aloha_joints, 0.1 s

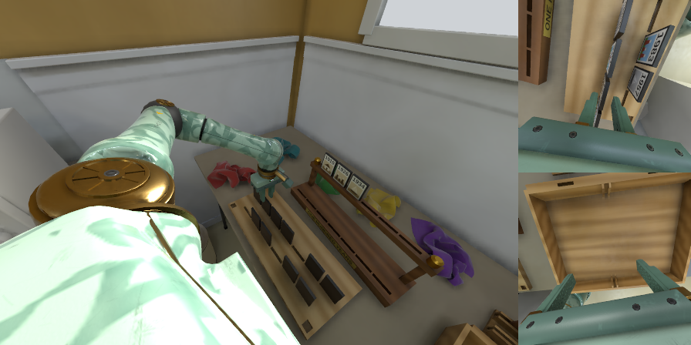R joints 101 80 -107 127 -126 96 18, 352 -355 981, 1 0 -100, 1 -100 0, 110. L joints 77 73 -97 106 100 -80 143, 396 396 876, -1 0 -100, -99 10 1, 26. Torso joints 364. Base. Camera 107 66 1406, 45 58 -68, 79 -61 0
[1.342, 1.268, -1.699, 1.854, 1.744, -1.399, 2.502, 0.23, 1.769, 1.398, -1.873, 2.221, -2.194, 1.669, 0.321, 1.00, 0.364, 0.000, 0.000, 0.000]

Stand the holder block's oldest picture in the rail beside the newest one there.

[1.314, 1.249, -1.704, 1.825, 1.718, -1.362, 2.485, 0.23, 1.769, 1.397, -1.873, 2.221, -2.194, 1.669, 0.321, 1.00, 0.364, 0.000, 0.000, 0.000]
